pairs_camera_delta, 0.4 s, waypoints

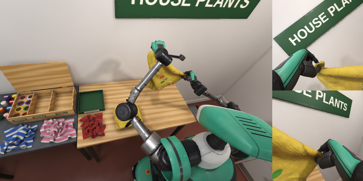R 368 -118 990, -44 -9 89, 48 -86 15, 0, tips 12 41 122, 17 54 124, 7 45 63, -10 43 56, -22 41 51. L 137 -245 795, -8 7 99, -5 100 -7, 0, tips 16 -43 122, 16 -59 124, 7 -45 62, -10 -43 56, -22 -42 51. Base. Camera 971, 10 -64 -76

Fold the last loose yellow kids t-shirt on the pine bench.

R: position x=+26 y=-25 z=-20 rotation rx=-0.3 ry=+3.2 rz=-8.5 thumb thumb_x=+7 thumb_y=+27 thumb_z=-13 index index_x=+5 index_y=-28 index_z=-16 middle middle_x=+0 middle_y=+0 middle_z=+0 ring ring_x=+0 ring_y=+0 ring_z=+0 little little_x=+0 little_y=+0 little_z=+0 | L: position x=-8 y=+13 z=+4 rotation rx=-1.3 ry=+0.0 rz=-0.1 grip=+1 thumb thumb_x=+3 thumb_y=-26 thumb_z=-14 index index_x=+6 index_y=+28 index_z=-14 ring ring_x=+0 ring_y=+0 ring_z=+0 little little_x=+1 little_y=+1 little_z=+0 | base forward=+0 left=+0 turn_left=+0.0
